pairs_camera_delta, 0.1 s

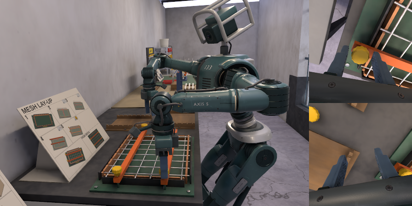R -22 49 1322, 4 98 22, 51 16 -84, 52. L 29 204 755, 4 97 22, -1 -22 97, 44. Base. Camera 436, -5 -97 -22

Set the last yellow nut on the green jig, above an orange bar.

R: position x=+13 y=-6 z=+54 rotation rx=+0.8 ry=+4.0 rz=+0.5 | L: position x=+0 y=+0 z=+0 rotation rx=-0.1 ry=+0.0 rz=+0.0 | base forward=+0 left=+0 turn_left=+0.0
